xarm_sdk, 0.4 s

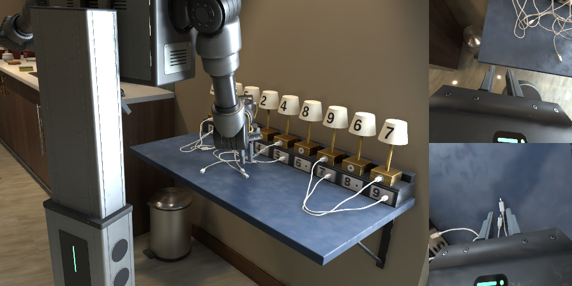R 491 -184 69, -10 -17 -98, -86 50 0, 25. L 411 333 199, 53 -22 -82, -39 -92 0, 25. Base. Camera -753 -725 604, 83 45 -33, 49 -87 3
right.set_servo_cartesian([491.5, -184.0, 69.1, 179.8, -11.4, -120.2])
right.set_gripper_position(192)
left.set_servo_cartesian([410.6, 332.5, 199.3, 179.9, -34.9, -22.7])
left.set_gripper_position(192)
base.move(0.0, 0.0, 0.0)

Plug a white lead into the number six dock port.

right.set_servo_cartesian([489.3, -182.3, 62.9, 180.2, -11.1, -121.3])
left.set_servo_cartesian([410.8, 332.2, 199.2, 179.9, -34.8, -22.8])
base.move(0.3, 0.0, 0.0)
